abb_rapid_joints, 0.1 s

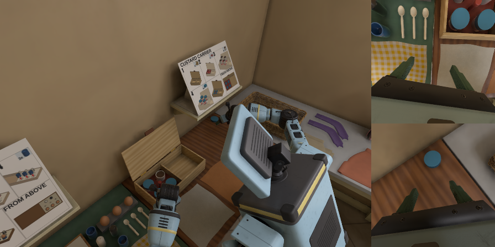R joints 124 60 -98 85 -117 62 -125, 668 -464 71, 53 -21 -82, -36 -93 1, 79. L joints 112 69 -62 126 89 -98 45, 446 316 149, 21 -4 -98, -18 -98 0, 91. Torso joints 337. Base. Camera 15 663 1141, 51 -57 -65, -75 -67 0
T_ROB_R: MoveAbsJ [124.0,59.6,-97.9,85.2,-116.7,62.1,-124.9], vmax, fine, tool0;
T_ROB_R: g_MoveTo 79.0;
T_ROB_L: MoveAbsJ [111.9,69.4,-62.2,126.3,89.1,-98.1,45.2], vmax, fine, tool0;
T_ROB_L: g_MoveTo 90.5;
Set_torso [337.2];
Set_base [0.0,0.0,0.0];

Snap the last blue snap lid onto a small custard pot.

T_ROB_R: MoveAbsJ [122.6,54.9,-97.3,75.2,-115.0,60.2,-128.1], vmax, fine, tool0;
